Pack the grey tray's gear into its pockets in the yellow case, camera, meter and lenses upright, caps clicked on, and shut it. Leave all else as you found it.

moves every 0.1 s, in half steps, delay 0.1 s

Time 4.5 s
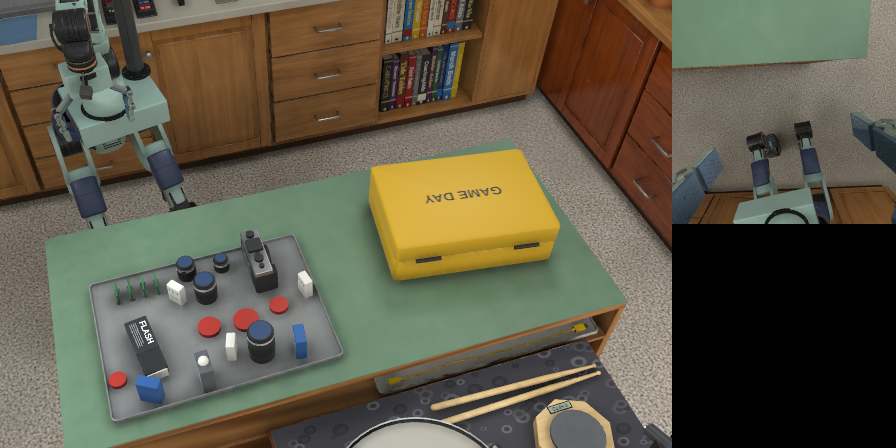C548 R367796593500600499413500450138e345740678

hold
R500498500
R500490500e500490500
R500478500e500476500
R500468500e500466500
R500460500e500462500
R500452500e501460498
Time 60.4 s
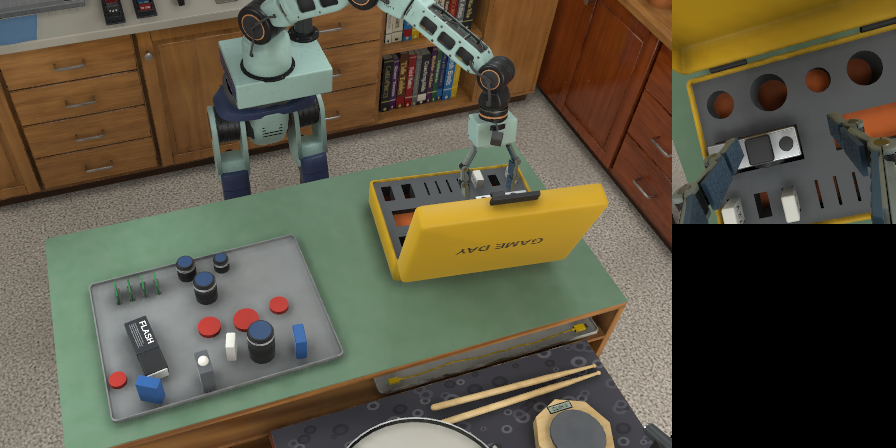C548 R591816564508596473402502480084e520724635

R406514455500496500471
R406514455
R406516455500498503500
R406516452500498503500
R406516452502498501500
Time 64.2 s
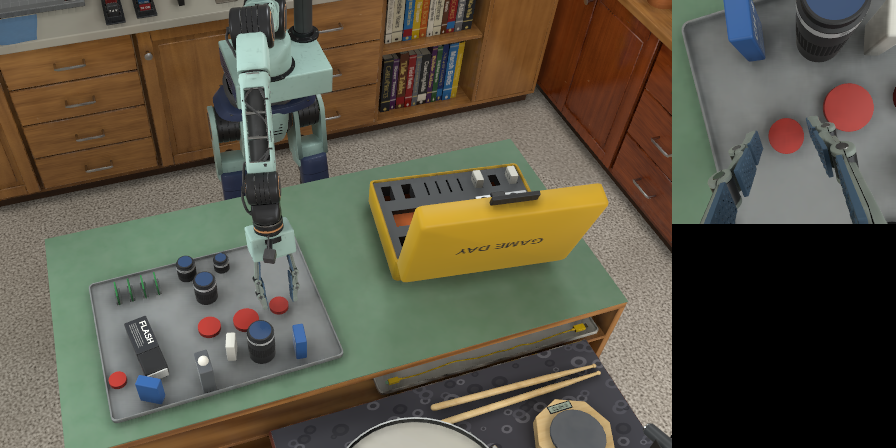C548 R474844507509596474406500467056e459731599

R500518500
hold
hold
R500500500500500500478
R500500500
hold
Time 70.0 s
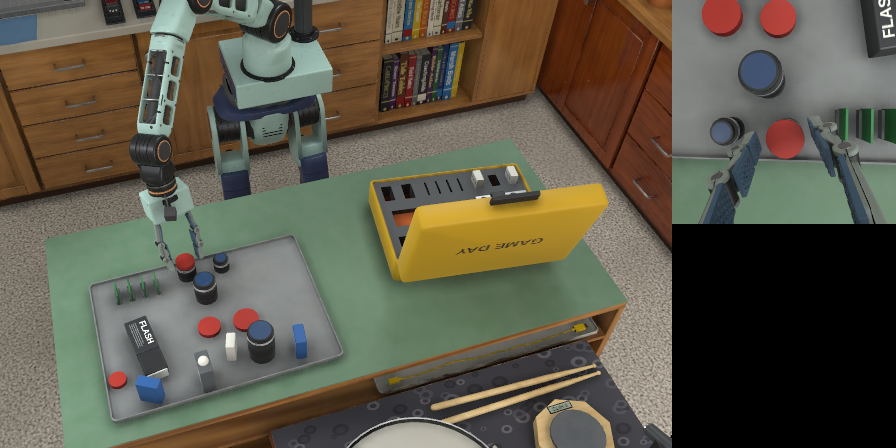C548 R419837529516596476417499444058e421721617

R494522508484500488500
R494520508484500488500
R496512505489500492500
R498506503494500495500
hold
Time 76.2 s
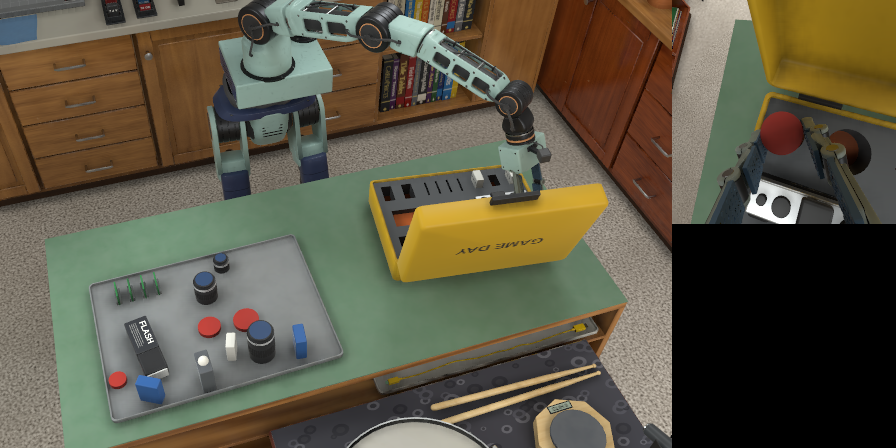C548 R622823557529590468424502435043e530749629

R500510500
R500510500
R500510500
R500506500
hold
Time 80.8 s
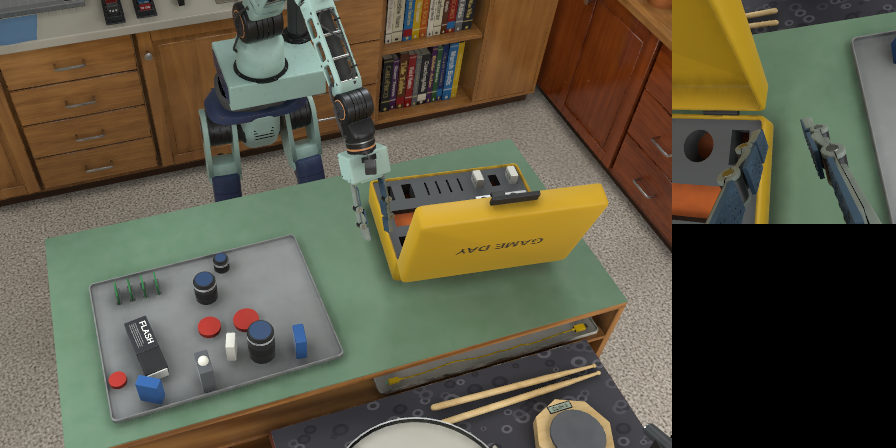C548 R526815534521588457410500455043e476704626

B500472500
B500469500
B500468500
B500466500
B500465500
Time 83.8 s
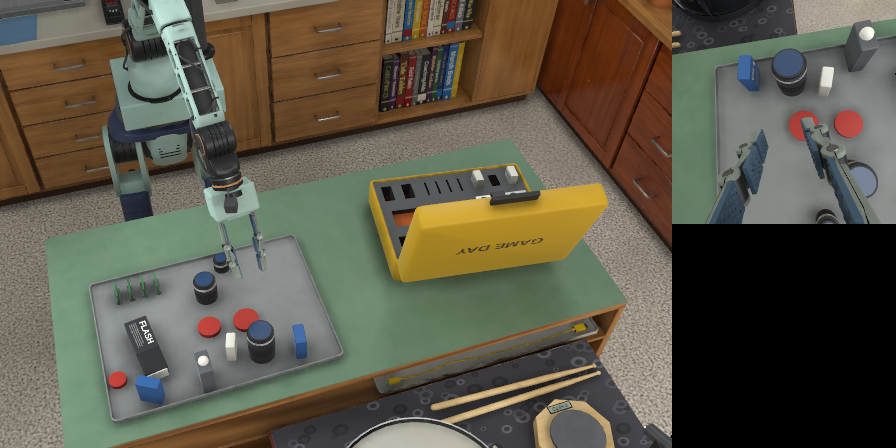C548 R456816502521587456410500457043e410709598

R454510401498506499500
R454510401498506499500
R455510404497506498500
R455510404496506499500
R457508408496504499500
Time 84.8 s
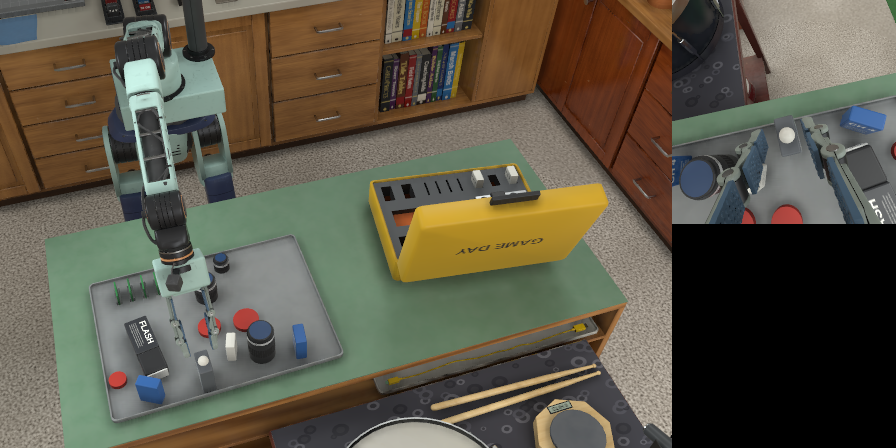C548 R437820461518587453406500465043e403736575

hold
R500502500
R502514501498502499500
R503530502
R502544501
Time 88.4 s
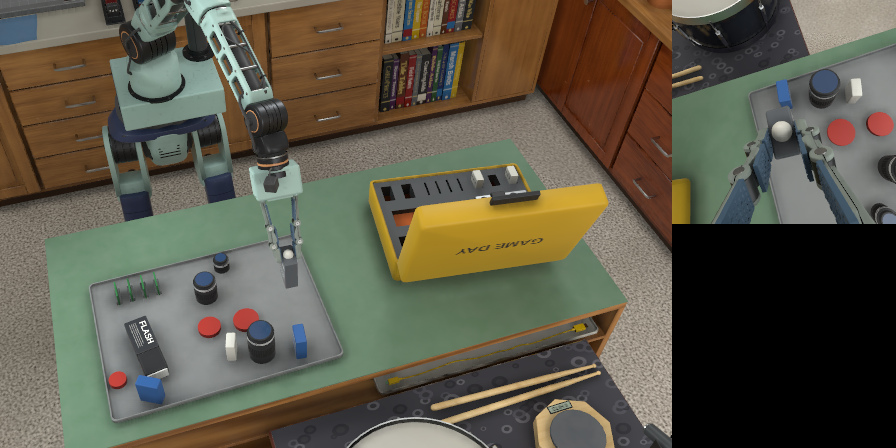C548 R484803510514586451404501474027e430708611

R588496563500504500500
R591498558
R595500556500502500500
R596502552500504500500
R598504549
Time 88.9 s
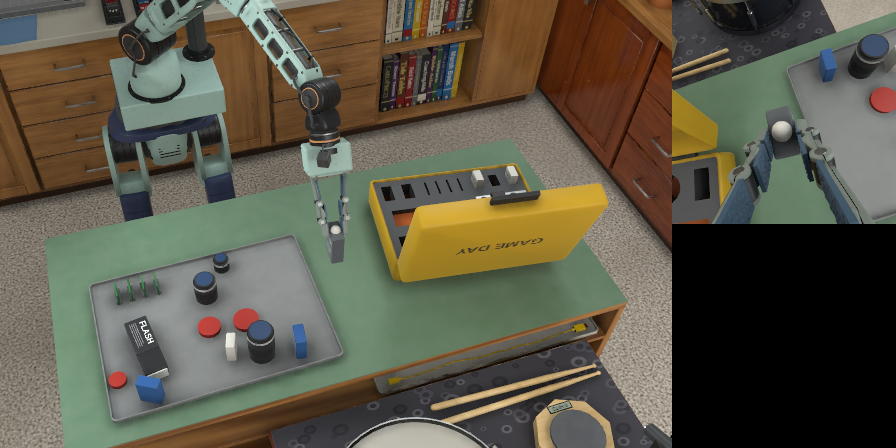C548 R510802526512586451403501477027e443713619

R601506548498502499500
R601506548498504499500
R600506547
R596510545500502497500
R589526541500502497500
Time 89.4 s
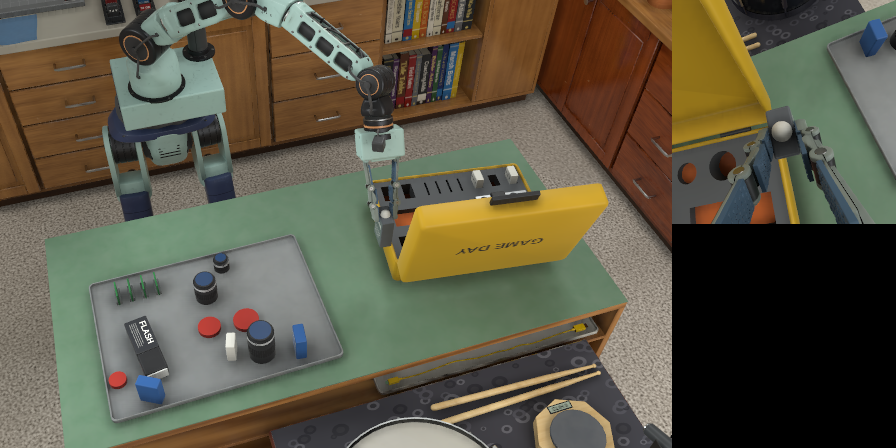C548 R535804538511586451402501480027e456725622

R575542533500502500500
R544548518
R516542505
R503520500
hold
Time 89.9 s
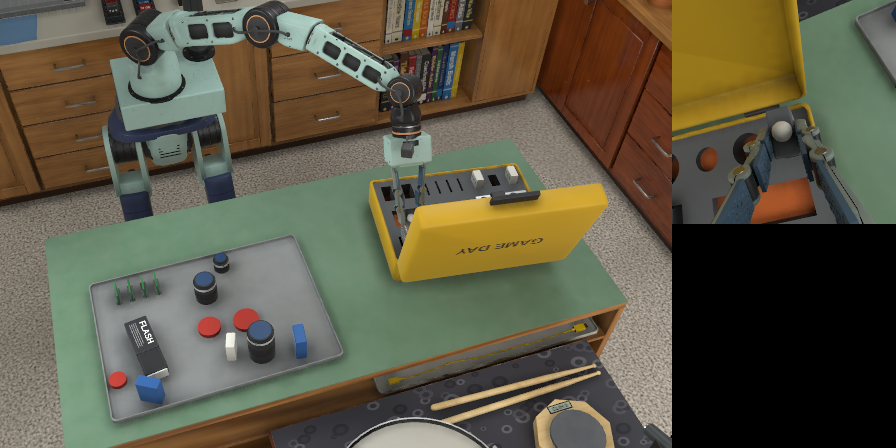C548 R548815544510586451402501481027e466743622

R500498500
hold
R498500499
R499504502498502499500
R499510502
R500512500
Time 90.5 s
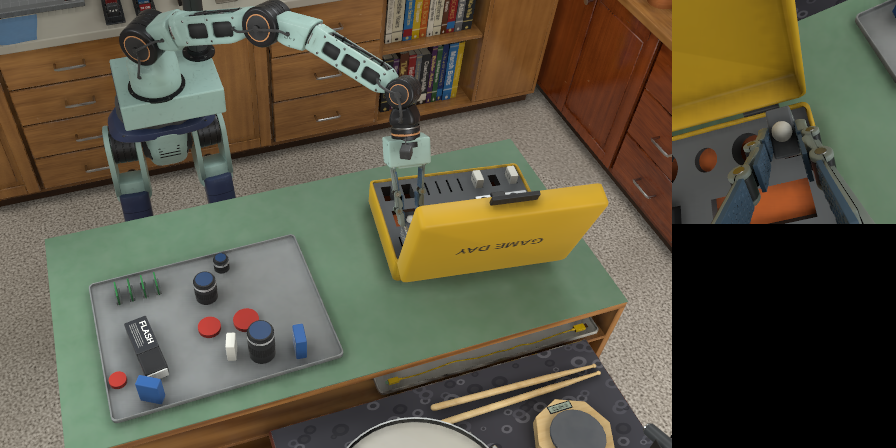C548 R548816544511586450402502482027e466743623

R498512499
R500512500
R500510500
R500506500
hold
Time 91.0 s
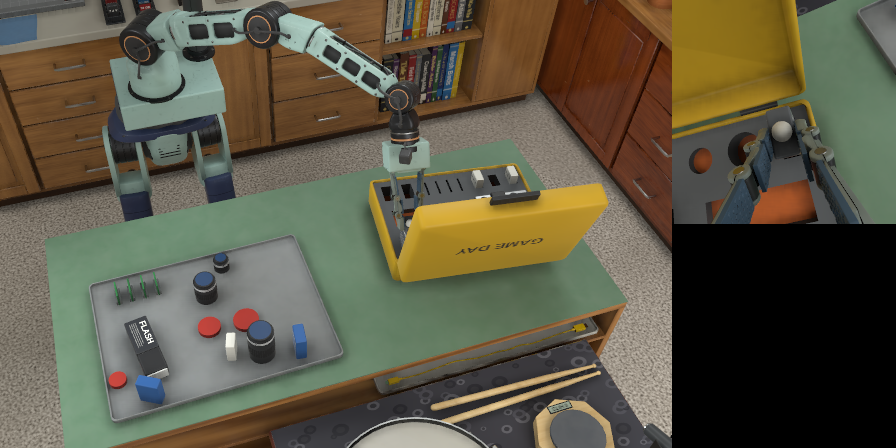C548 R548819544510586450402501482027e466744623

hold
hold
R500510500
R500522500
R500534500
R502538501
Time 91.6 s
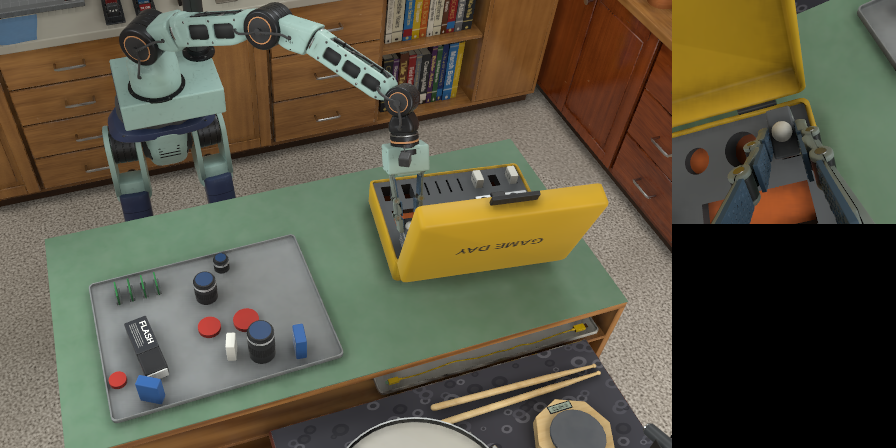C548 R548822544510586450402501482027e467745622

R499536502
R499526502500500500511
R499514502
hold
hold
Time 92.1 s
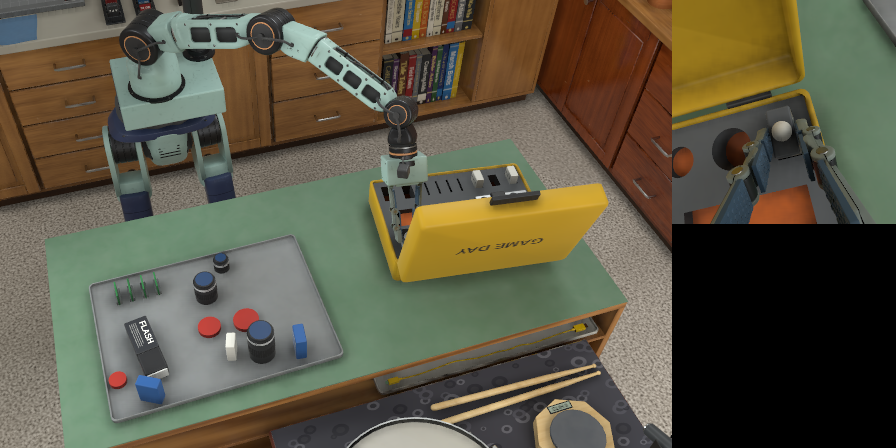C548 R548830544510586450402501482038e468748623

R500498500
R500482500
R497462498
R481446486500502500500
R462440471500504500525
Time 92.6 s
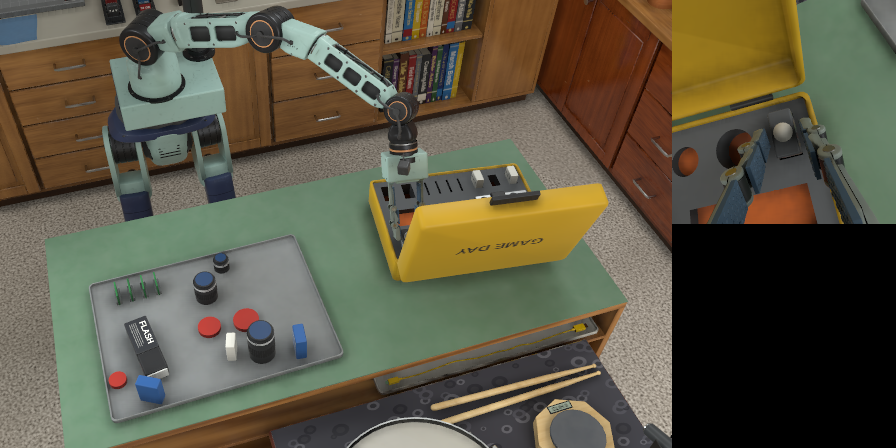C548 R547824543510586450402502482038e466744622

R435462454500506500500
R416490442502506501500
R410502440502506501500
R408502436500508500500
R408502439500508500500
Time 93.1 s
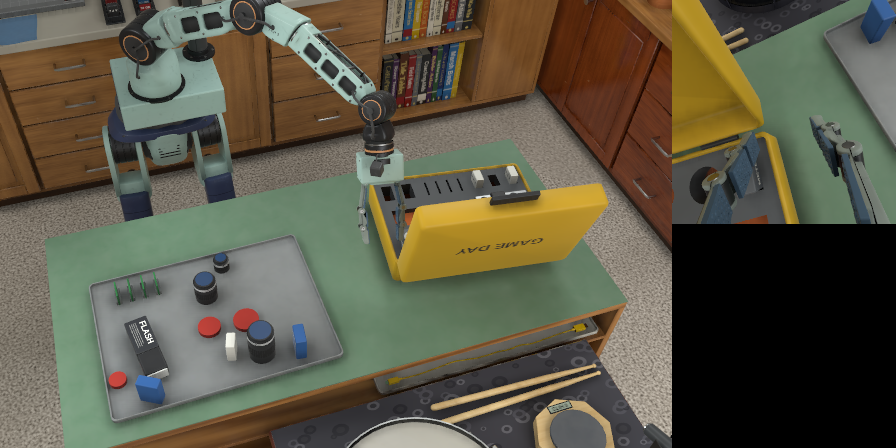C548 R530818531508586450401501487063e459732619

R409504437502508501500
R408502436502508501500
R409502437502508501500
R410502440500508500500
R411504439500508500500
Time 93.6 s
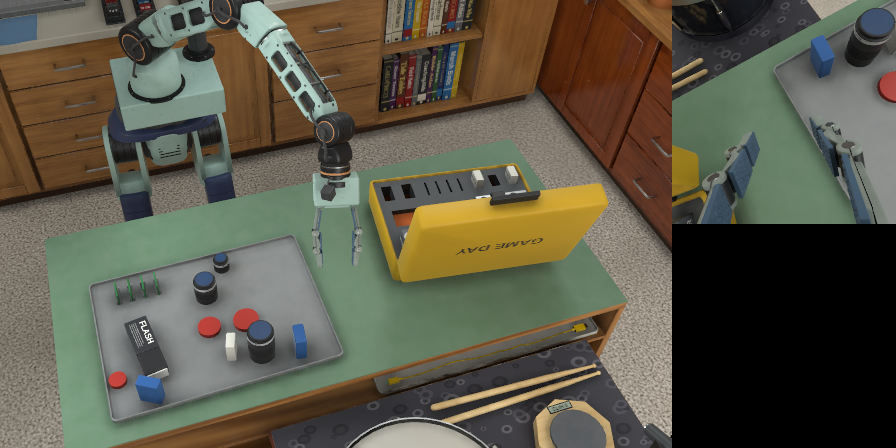C548 R504818514504587450400501494063e449725611

R409504437500508500500
R409502437500508500500
R412502441500508500500
R410504440500508503500
R409504437500508503500
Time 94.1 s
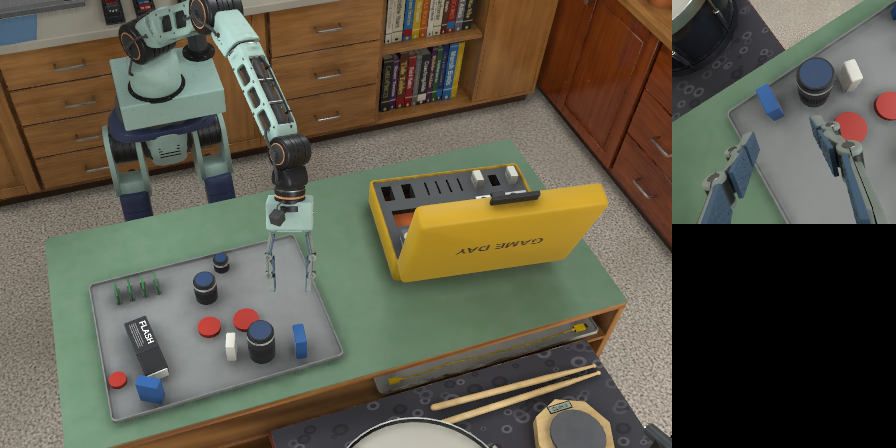C548 R479819497501587450400502502063e439723602

R409504437500508500500
R409502437498508499500
R411502439500508500500
R411504439500508500500
R409504437499508502500
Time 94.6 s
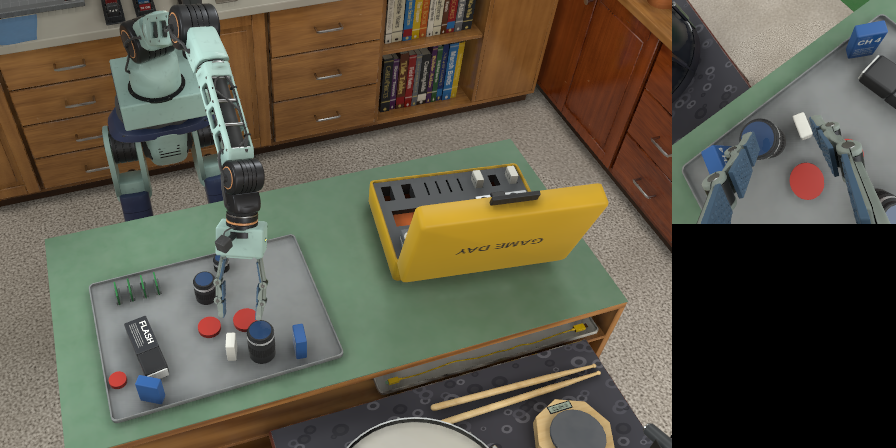C548 R454820480496587451400501509063e429726591

R411502439497506500500
R413504440498506499500
R410504440500508500500
R411504439499508502500
R413506440497508500500
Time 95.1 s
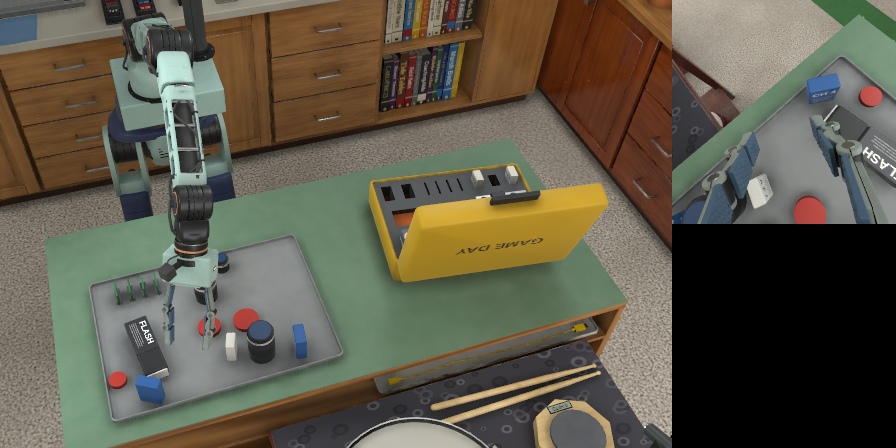C548 R426821461492587451402501517063e414738577

R421510446498506499500
R446522462
R474532481497502500500
R496520495
R500506500
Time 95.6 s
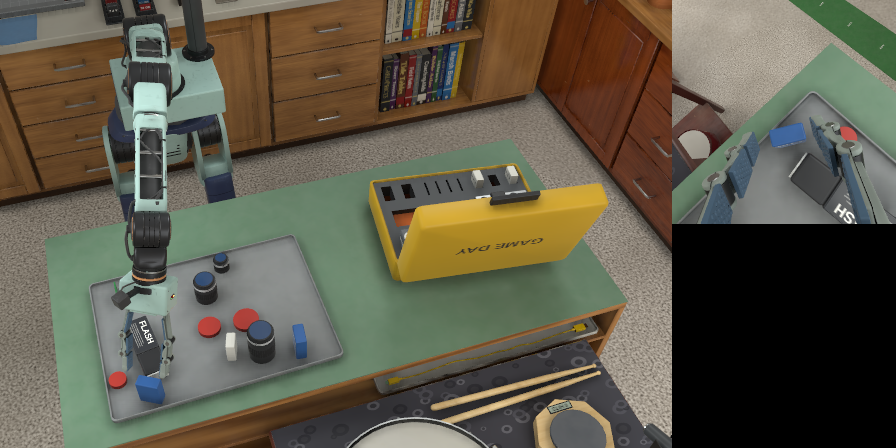C548 R411827451490586451402501521063e407748571

R500500500
hold
hold
R500510500
R500522500
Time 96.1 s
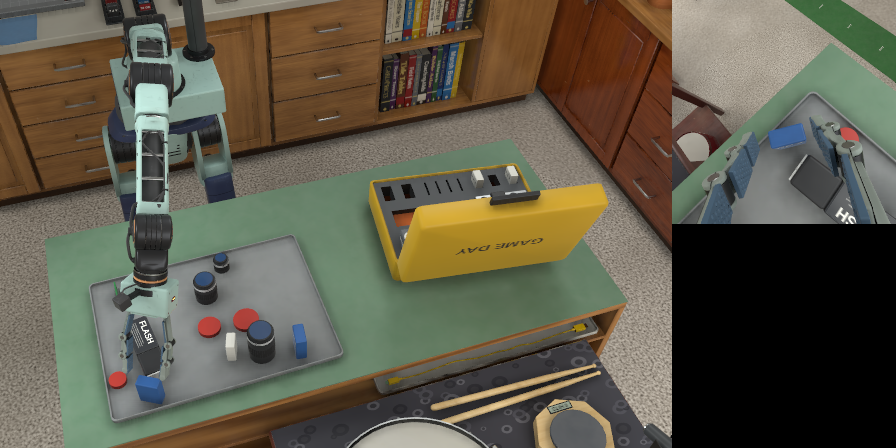C548 R411827451490586450402501521063e407748571

R500536500
R500540500
R500534500
R500526500
R500514500
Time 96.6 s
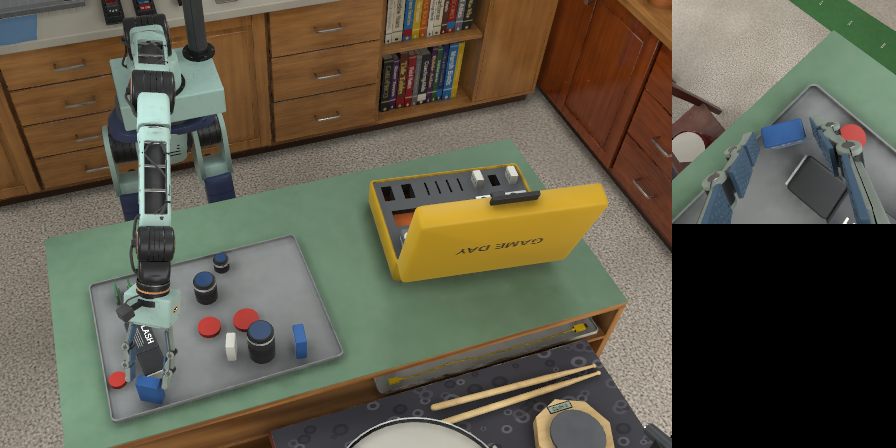C548 R411836451490586450402501521063e408752570

hold
hold
R500500500502500501475
hold
hold
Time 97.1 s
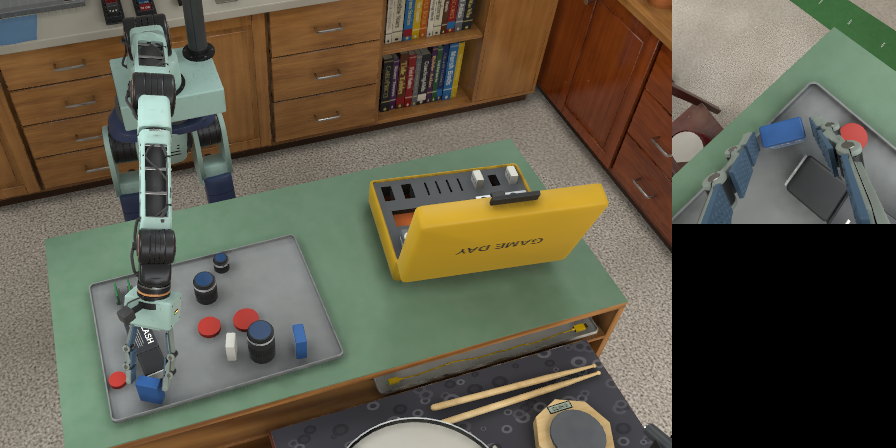C548 R411837451489586451402500521054e408753569

hold
hold
hold
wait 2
R502482501
R502462501
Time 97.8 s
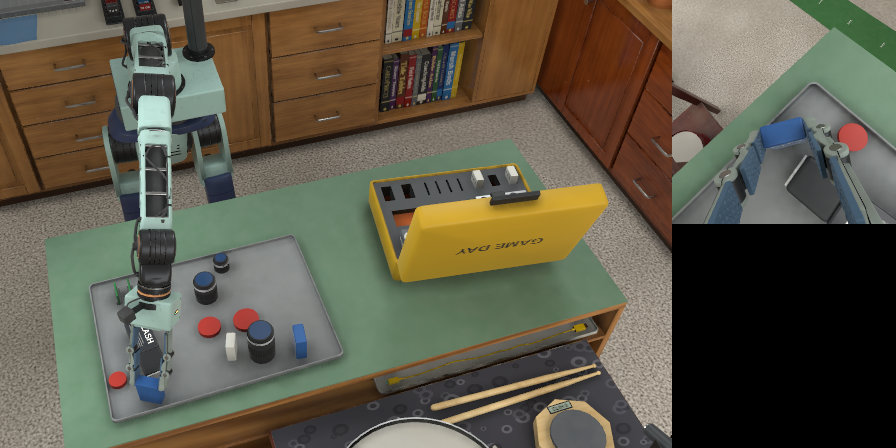C548 R411837451489586451402500521047e408753569

R507432508501496498500
R515418516503492500500
R537432540508484503500
R561460563511476506500
R571482575511470506500
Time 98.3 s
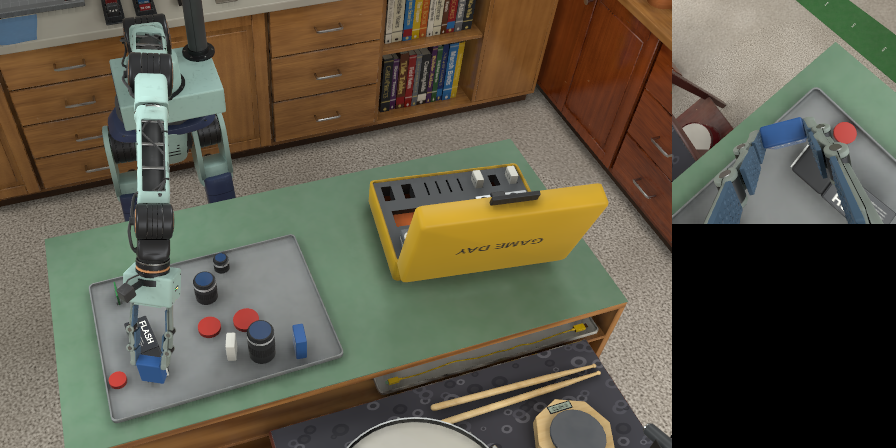C548 R418820458493588453401499512047e409737576

R571492578514468505500
R573496579515468504500
R574498578513468502500
R574496578510466503500
R576496579512466501500
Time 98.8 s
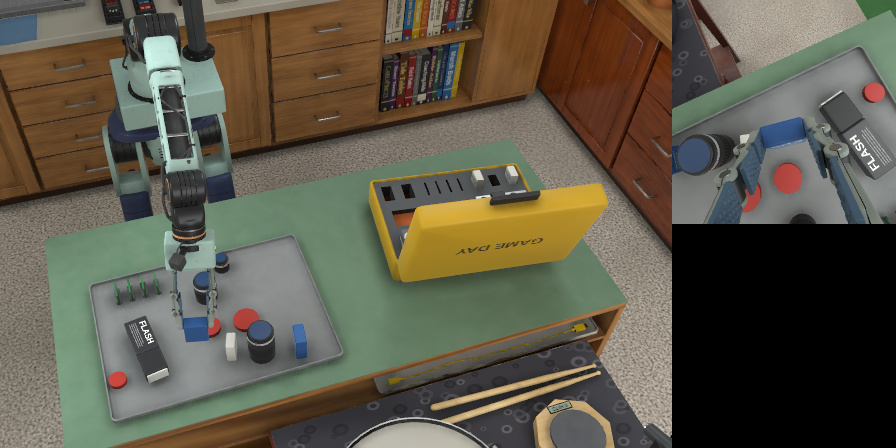C548 R438818479503592462402495481047e412723586

R574496578510468500500
R574496578510466500500
R571494578507466500500
R573496579508466499500
R574496578507466498500
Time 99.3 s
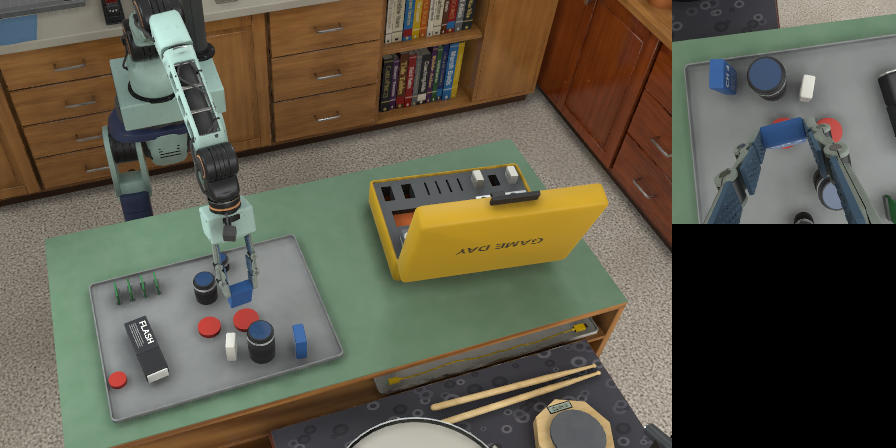C548 R458817501513595471413496450047e414715593

R576496579507464498500
R576496579505464496500
R573494577505466496500
R573496579504466495500
R573496577502466494500
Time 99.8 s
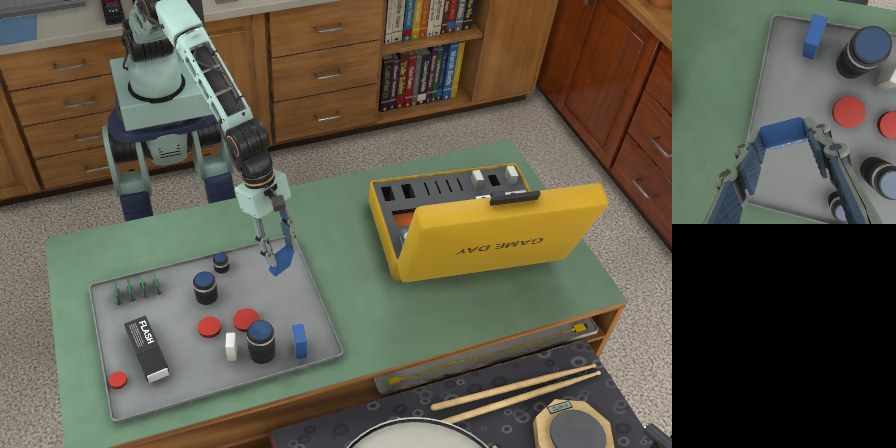C548 R477816520522596480432500427047e415711597

R574494578502466494500
R574494578502466494500
R574496578502466494500
R573496579502466491500
R573496577500468490500
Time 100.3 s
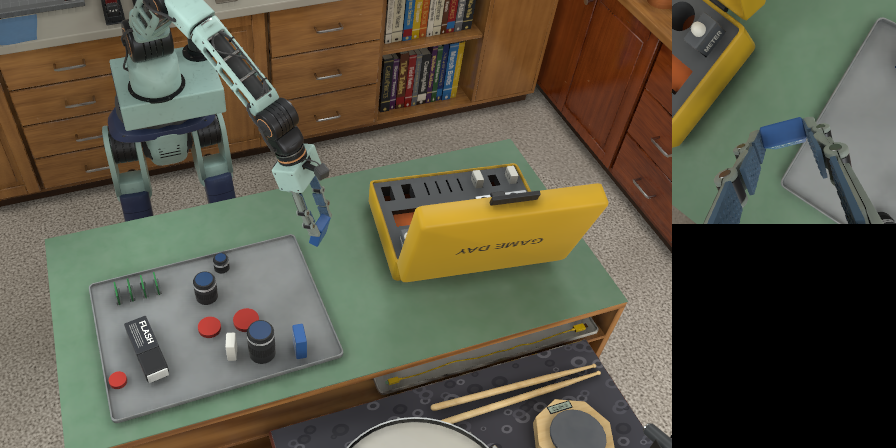C548 R500815544532594491463504407047e417709600

R574494578500466490500
R573496579497466490500
R573496577497468488500
R573494579497468488500
R574496578497468488500
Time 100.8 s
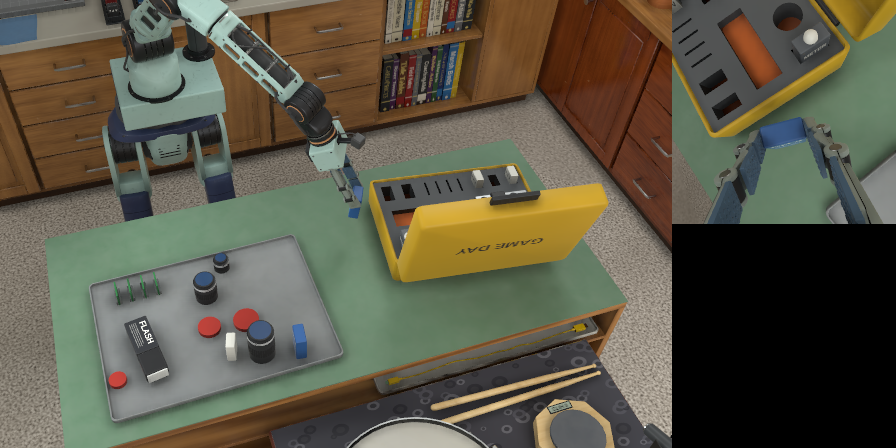C548 R518814563542591500490504401047e421711601

R571500573496470489500
R563504567496472489500
R541516546497482490500
R520526523499490494500
R506520505
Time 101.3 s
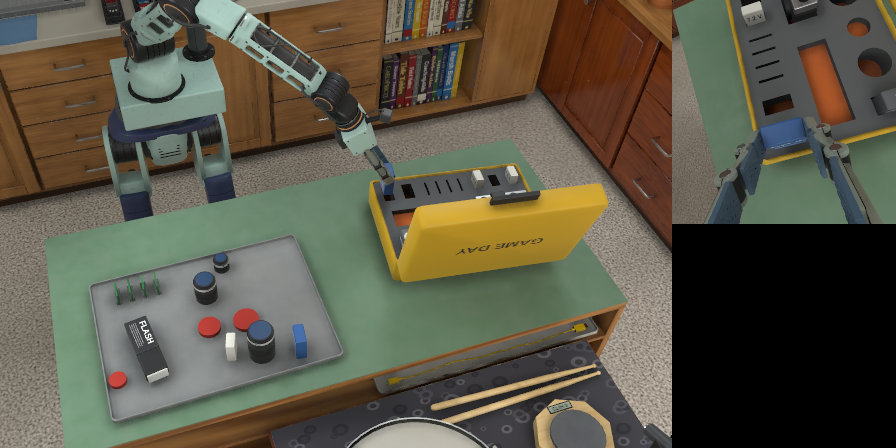C548 R536816582549587508518499402047e428716599

hold
hold
hold
hold
R500506500
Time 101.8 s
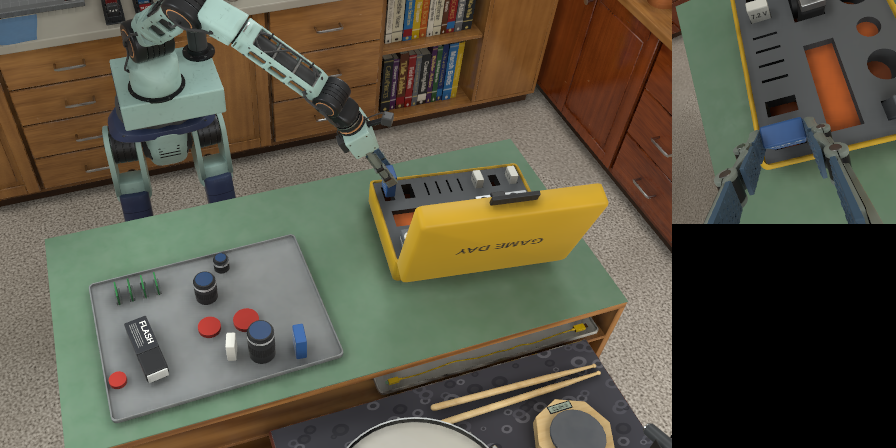C548 R537818583550586509518499402047e428717599

R500510500
R500514500
R498514499
R497512500
R499512502
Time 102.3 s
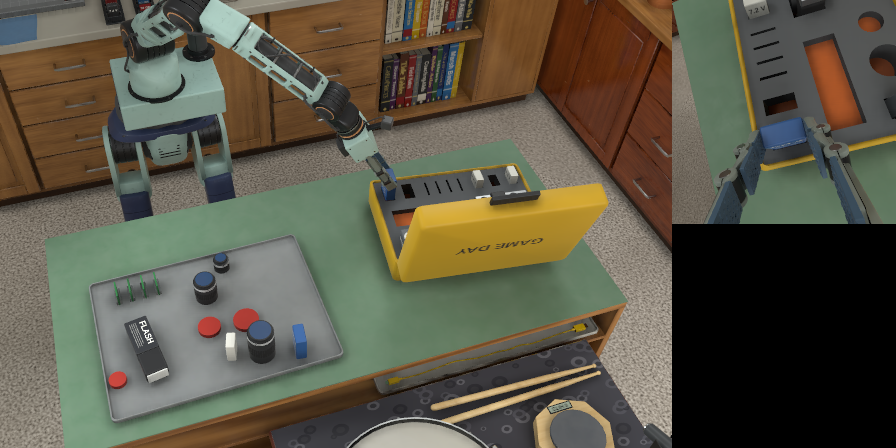C548 R537821582550586509518499402047e428718598

hold
R500502500
hold
hold
R500512500
R500526500
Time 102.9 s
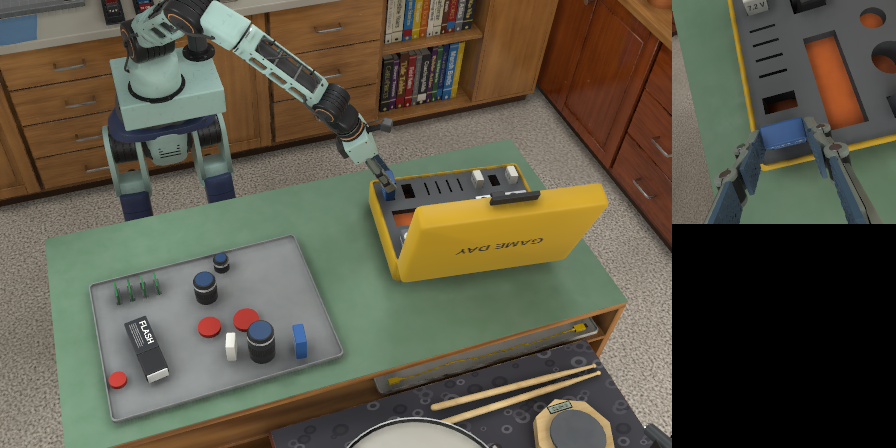C548 R537823583550586509518499402047e429719598

R500534500
R499530502500500500511
R499518502
R500504500
hold
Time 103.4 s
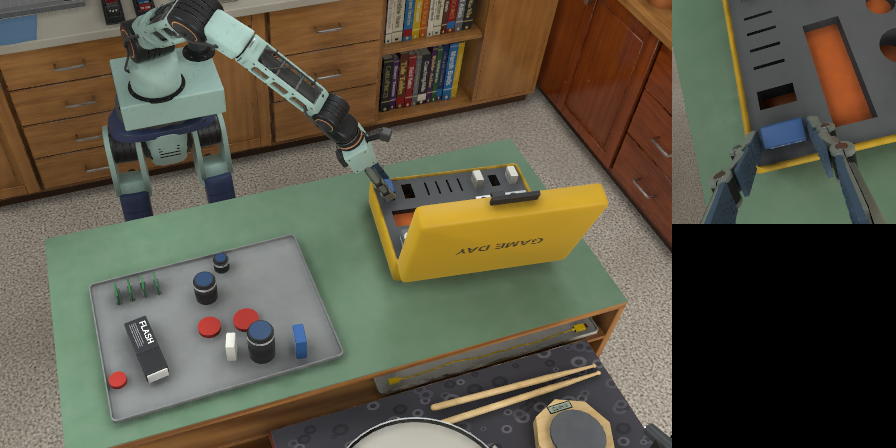C548 R537829583550586509518499402058e430722596

R500496500
R500482500
R494466495500502500507
R469466474502508501500
R440476453502516504500
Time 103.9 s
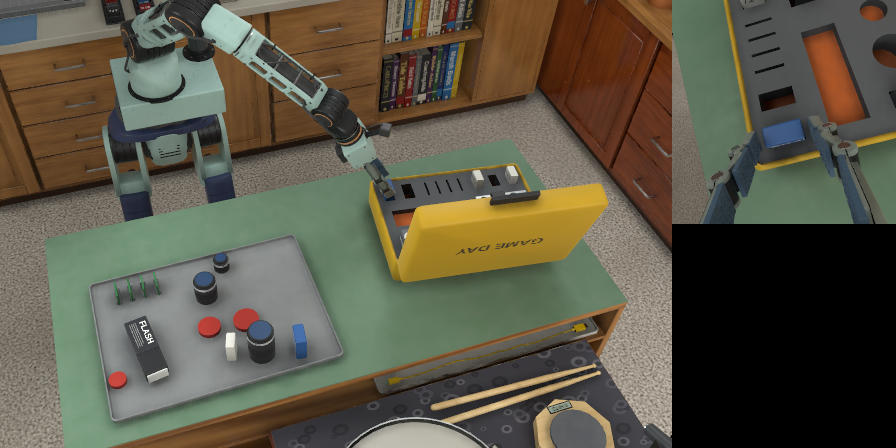C548 R534824580549587508516500401064e427718597

R422490437502520507500
R416500432504522508500
R416506432504524508500
R413506430502524507500
R413506433501524506500
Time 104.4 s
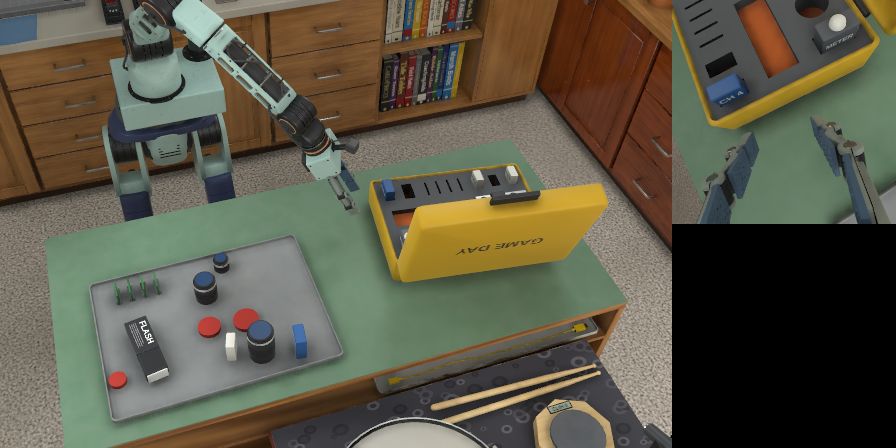C548 R513823564545589501496503400065e417713597

R415506434501522506500
R414506431502524507500
R413504430501524506500
R413506433501524506500
R415506434501524506500
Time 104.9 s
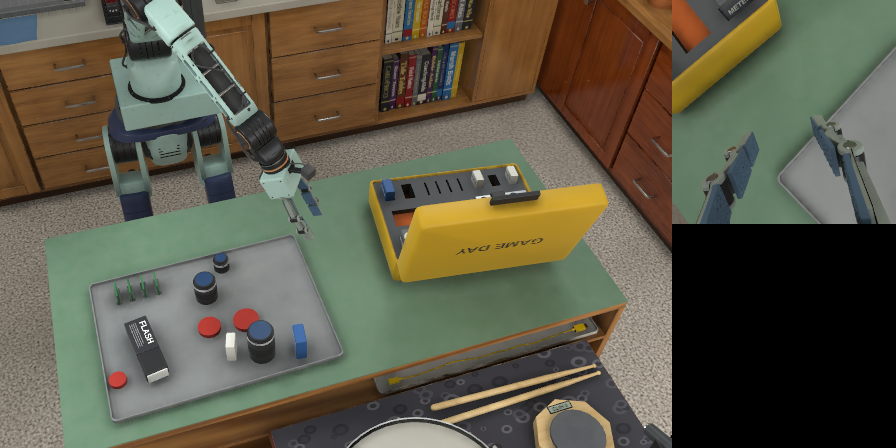C548 R489825545540591492474503404065e407709596

R416506432499524504500
R416504432499524504500
R414504431499524504500
R413506430500524503500
R414506431499524502500
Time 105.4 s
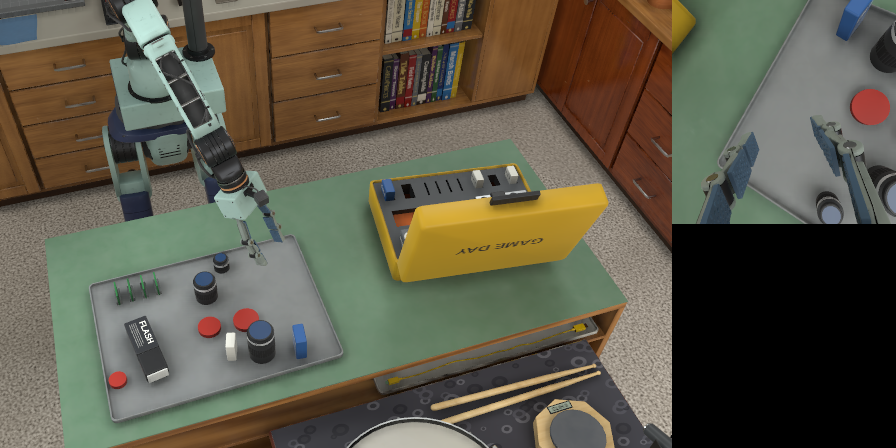C548 R465826526534592484452502412065e399709594

R414506431499524502500
R416506432499524502500
R414506431497524500500
R413504433496524502500
R415504434497524500500
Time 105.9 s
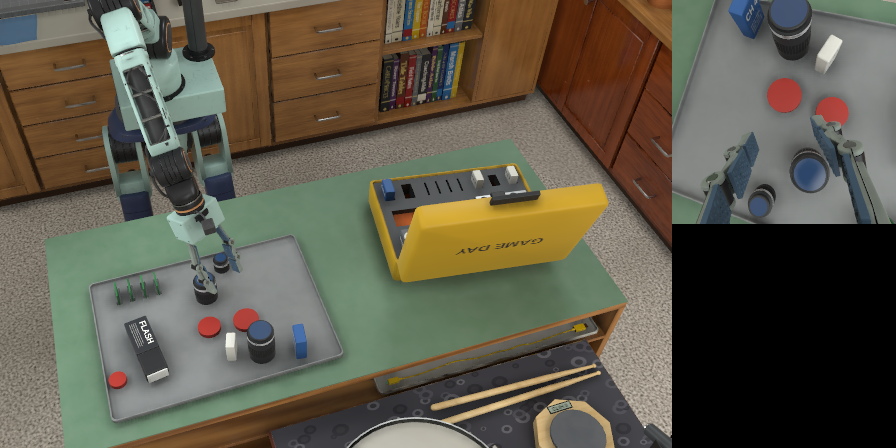C548 R438828506528592474432501427065e390713589

R416506432496524499500
R413506430496526499500
R416504432496524499500
R414506431496524499500
R417508433496524499500
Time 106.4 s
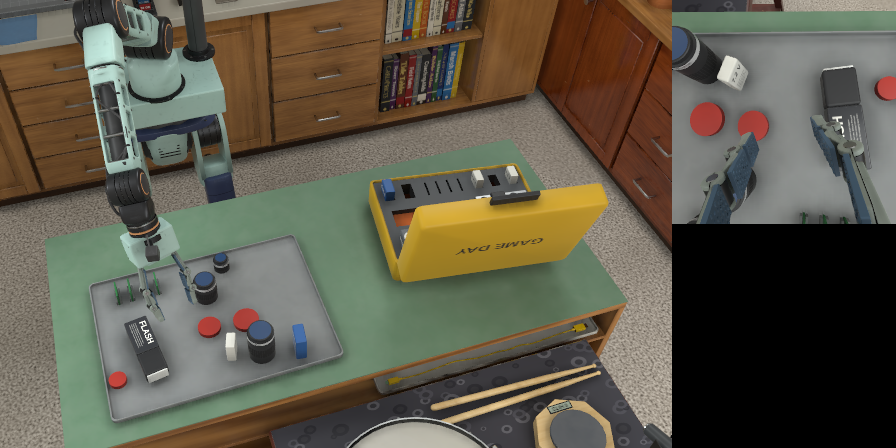C548 R415829487523591466417500445065e383720584

R423512440496522499500
R450524460497514498500
R474532481
R494522495497502500500
hold
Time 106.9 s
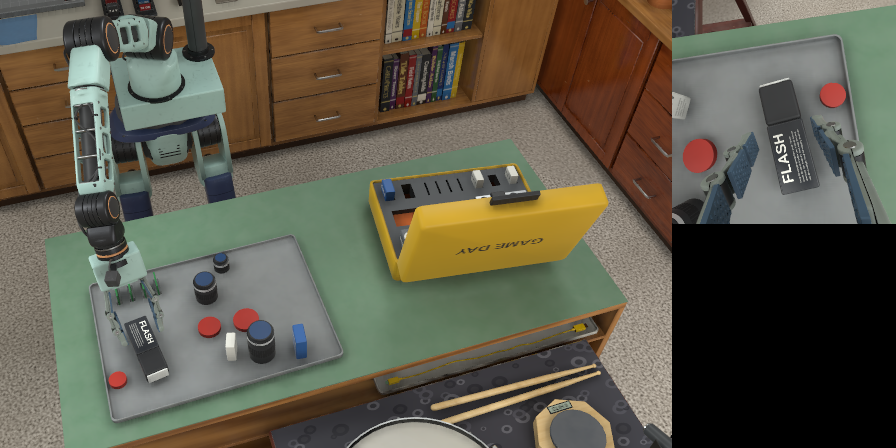C548 R403835478520590462411501454065e380727579

hold
hold
R501518498
R501534498
R502542501
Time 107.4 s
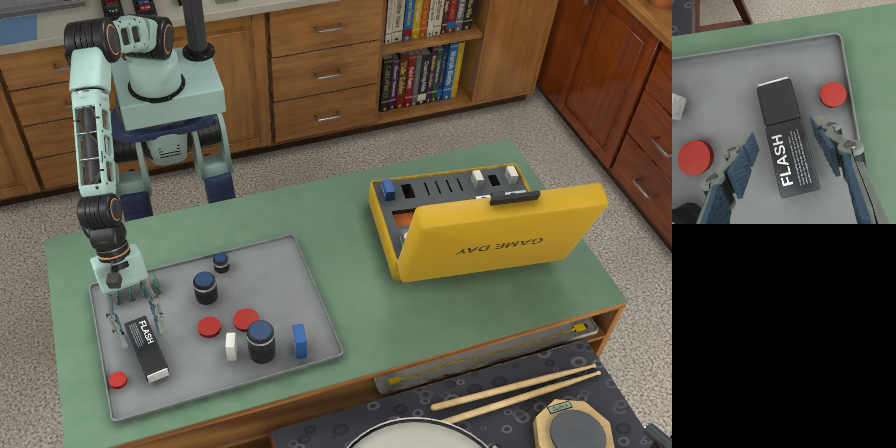C548 R403837477520590462411500455065e380727579

R502538501
R499522502
hold
hold
R502498501502498501475
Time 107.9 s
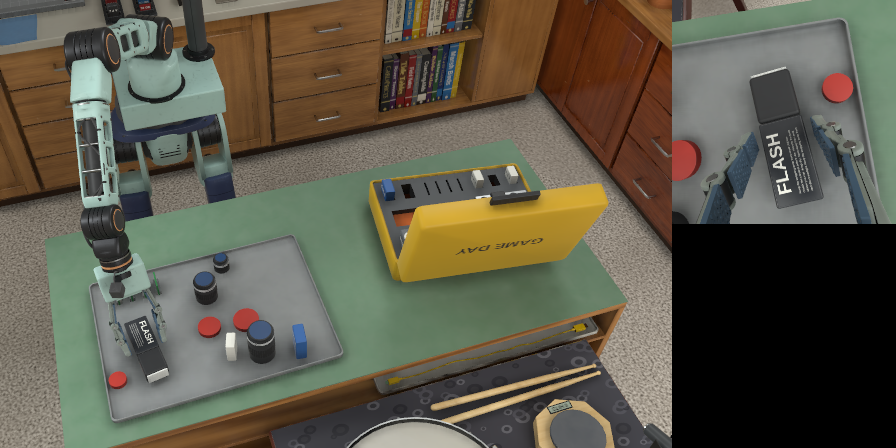C548 R403844478520590461411500455065e379731576

hold
R501500498500500500500
hold
hold
R500500500
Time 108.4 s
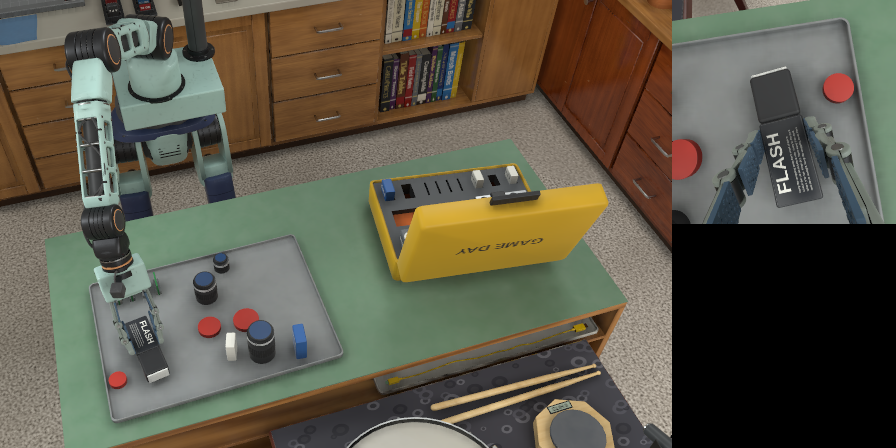C548 R403843478519591462411500454049e380731576

hold
hold
R500482500
R502458501
R507428508500498500500
R516412522500494500500
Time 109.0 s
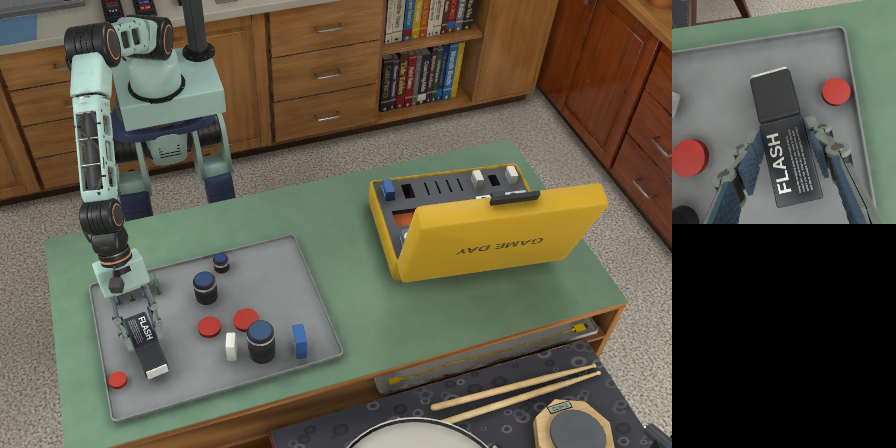C548 R404835478520590462412500453049e380726579

R537426548502488501500
R556454572503484502500
R568476583504480505500
R568482586504478505500
R568486586505478504500
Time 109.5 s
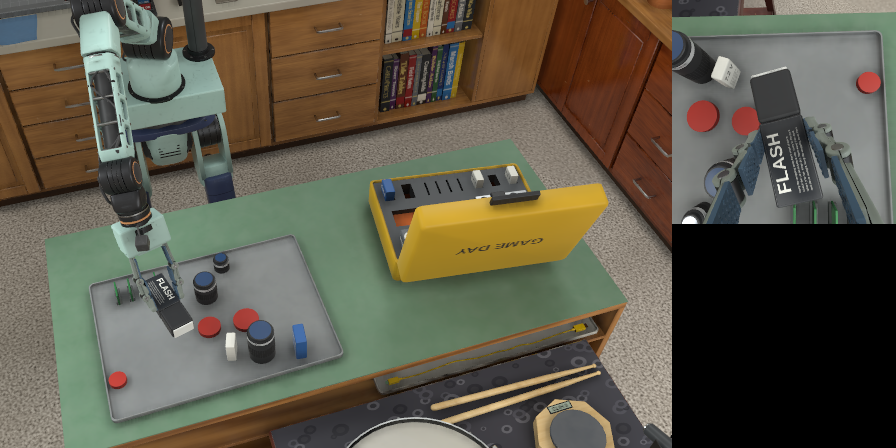C548 R418823497522592467420498440049e385711591

R567486587504478501500
R568486586504478501500
R570484587503476502500
R570486587503476502500
R568486586504478501500
